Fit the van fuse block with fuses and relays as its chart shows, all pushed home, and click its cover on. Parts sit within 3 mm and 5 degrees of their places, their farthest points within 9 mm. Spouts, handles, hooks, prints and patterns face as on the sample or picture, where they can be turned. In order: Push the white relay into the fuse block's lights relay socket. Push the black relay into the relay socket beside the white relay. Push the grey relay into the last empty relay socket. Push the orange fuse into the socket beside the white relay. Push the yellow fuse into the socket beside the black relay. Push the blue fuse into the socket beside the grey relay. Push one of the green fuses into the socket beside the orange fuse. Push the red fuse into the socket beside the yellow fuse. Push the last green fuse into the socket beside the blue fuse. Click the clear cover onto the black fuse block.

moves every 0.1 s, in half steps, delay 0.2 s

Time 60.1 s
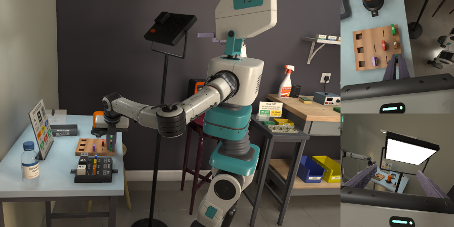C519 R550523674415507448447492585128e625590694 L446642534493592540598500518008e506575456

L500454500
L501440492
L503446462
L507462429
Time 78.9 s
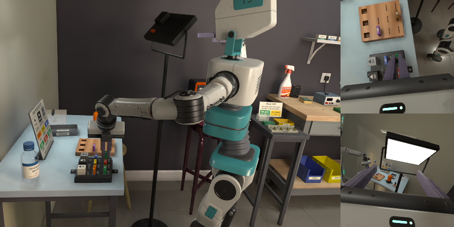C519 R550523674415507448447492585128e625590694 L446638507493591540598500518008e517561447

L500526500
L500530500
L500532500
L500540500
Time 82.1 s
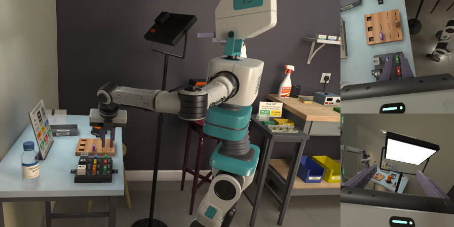C519 R550523674415507448447492585128e625590694 L448623508492591540598501518020e520556446

hold
hold
hold
hold
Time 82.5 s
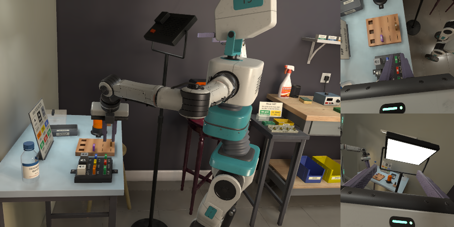C519 R550523674415507448447492585128e625590694 L449620508492591540598500518020e520556446

hold
B506500495
B519500484
B535499472
L496504505 B547498462
R496502505 L496502505 B554498456
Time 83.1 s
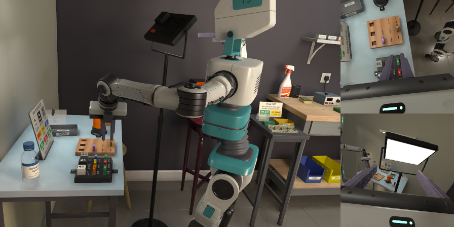C519 R549523677413507451450491586128e624590695 L443620514493591541599501515020e508556452

B556498454
B552498457
L500500500 B544498464
B532499474
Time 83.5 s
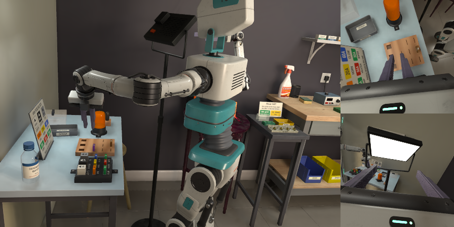C519 R542523692408507463462492592128e620590700 L415620545499591541600500501020e472556474

B516500487
R502498494 L502498494
hold
hold
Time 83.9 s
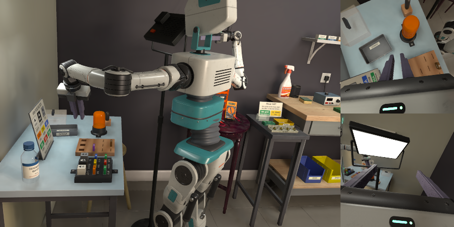C519 R539523700405507469468492594128e618590702 L403621561502591541600500495020e459556484

hold
hold
hold
hold
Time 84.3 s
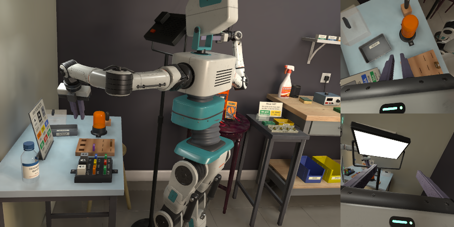C519 R540523699405507468468492594128e618590701 L404620560502591541600500495020e460556483

hold
L492500509500500500528
L480500522
L460500542500496500500
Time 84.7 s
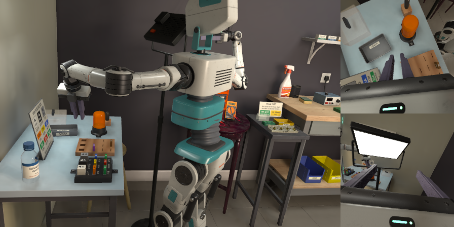C519 R540523699405507468468492594128e618590701 L403620561502591541600500495020e459557484

L441500560502492501500
L429500572502488501500
L424500578504482502500
L422498579504480502500
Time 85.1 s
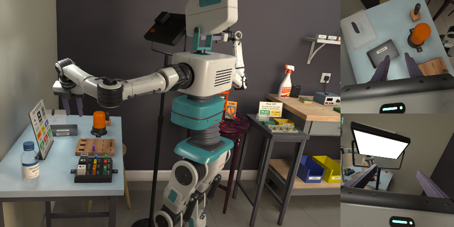C519 R540523699405507468468492594128e618590701 L392620573500591542600500500048e448572496

L422498579504480502500
L422500579504478502500
L420500579505478504500
L420500579505478504500
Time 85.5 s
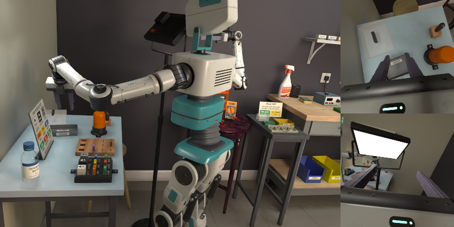C519 R540523699405507469468492594128e618590701 L375620590494590544599499515048e437580516

L421502577504480502500
L429518567504480502500
L442534553503482503500
L463538530
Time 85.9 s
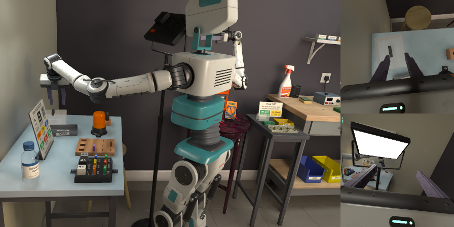C519 R540523699405507469468492594128e618590701 L360622607487588545596499529048e431577538

L483532510
L494520499501498503500
L497508497501498503500
hold
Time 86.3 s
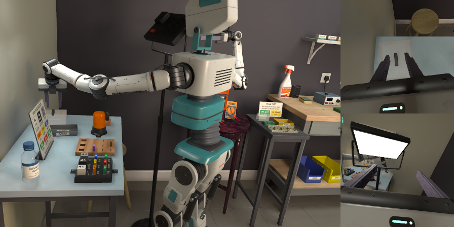C519 R540523699405507468468492594128e618590701 L355628611484588545594499534048e431578545

hold
L495514502500504500500
L490528502500508500500
L493530501
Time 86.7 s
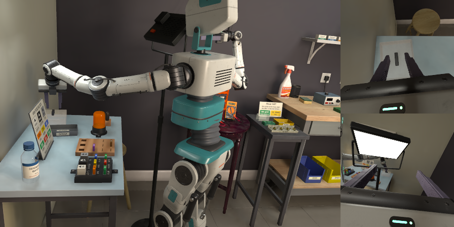C519 R540523699405507468468492594128e618590701 L354629611484588546594500533048e431578545

L497526501500502500500
L500520500
L500510500
L500504500
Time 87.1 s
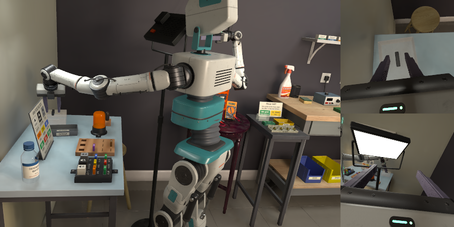C519 R540523699405507468468492594128e618590701 L353635611485587546595500530048e431579548

hold
L500500500500500500460
L500500500500500500460
L500500500500500500460
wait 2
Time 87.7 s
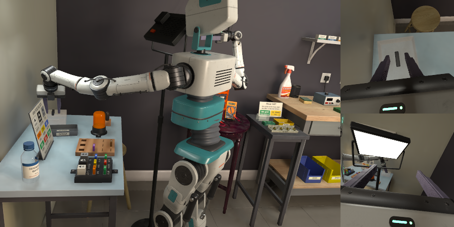C519 R540523699405507468468492594128e618590701 L353636611485587546595500530047e431579548

L500500500500500500475
hold
hold
hold
hold
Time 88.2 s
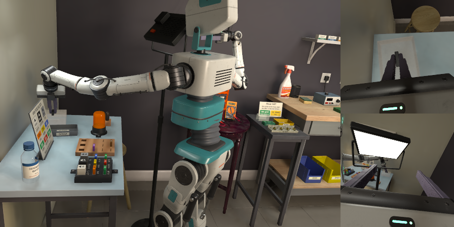C519 R540523699405507468468492594128e618590701 L353636611485587546595500530011e431579548

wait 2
L500488500
L500472500
L500448500
L500426500
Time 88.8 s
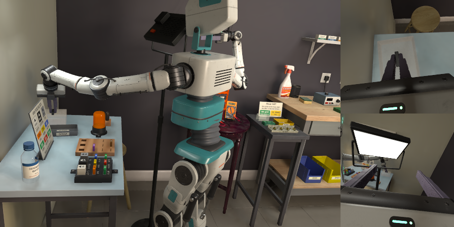C519 R540523699405507468468492594128e618590701 L353633611485588546595500530011e431578548

L500406500
L501396498
L503392497
L510396491
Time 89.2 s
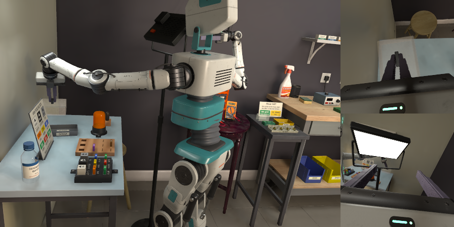C519 R540523699405507468468492594128e618590701 L353614611485587546595500530011e430570548

L531416470
L553438449
L569462432
L576476426
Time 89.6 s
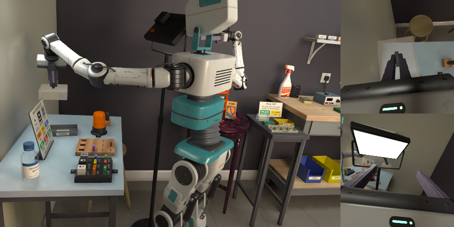C519 R540523699405507468468492594128e618590701 L360595605484587546595501531011e429565538

L580484426501502498500
L580484426
L577490422501504498500
L574496421501506498500
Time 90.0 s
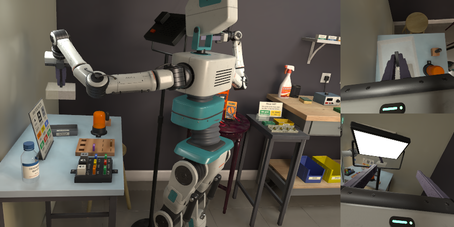C519 R540523699405507468468492594128e618590701 L376590589484587546595501531011e436569515

L569506417500506496500
L562516412499506497500
L559522410
L559524410501504498500
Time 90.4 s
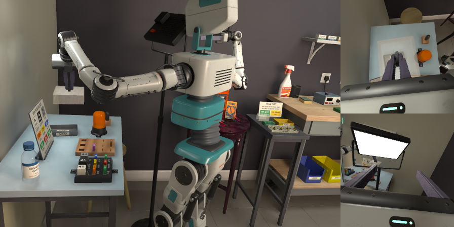C519 R540523699405507468468492594128e618590701 L391592571486587547596501527011e449564493

L558524412501506498500
L556524411
L557526409500504500500
L557524409498506499500
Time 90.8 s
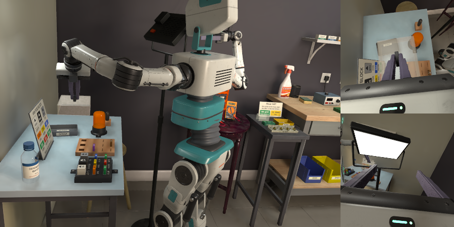C519 R540523699405507468468492594128e618590701 L403597551488587547597500524011e473544477

L556524411
L556526411498504499500
L556526411501506498500
L556524411
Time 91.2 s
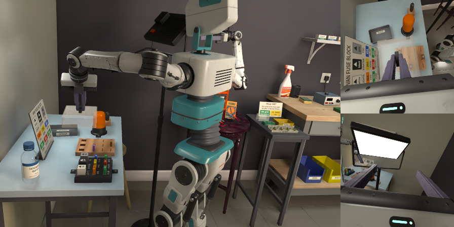C519 R540523699405507468468492594128e618590701 L415602532489587548598501521011e493536472

L554524410498504499500
L556524411e563508497
L556526411498502499500
L555530413
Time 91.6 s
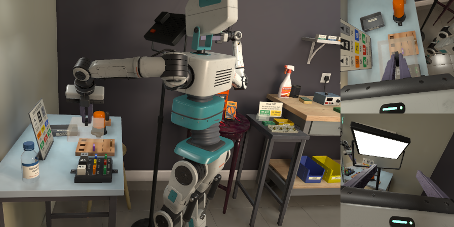C519 R540523699405507468468492594128e618590701 L428608512491587548598500518011e507537471

L545544428
L531556448
L517552470
L507536490
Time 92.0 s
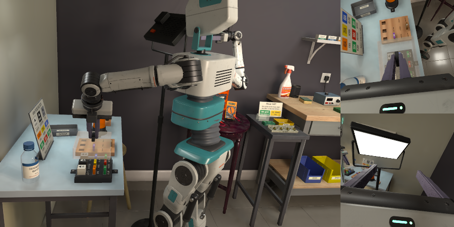C519 R540523699405507468468492594128e618590702 L437617497491587549598500518011e516540471

L501516498
L500504500
hold
hold
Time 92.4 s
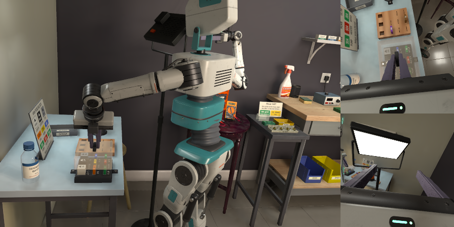C519 R540523699405507468468492594128e618590702 L438622495491587548598500518011e516541470

L501514498
L503526497
L501526498
L500518500
L500514500
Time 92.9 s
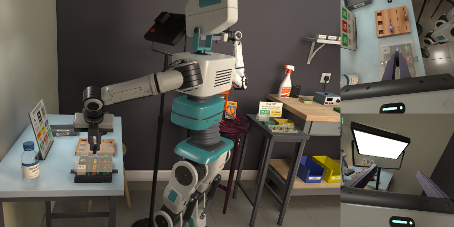C519 R540523699405507468468492594128e618590702 L439626495491587548598500518011e515543470

L500514500
L500516500
L500516500
L500518500
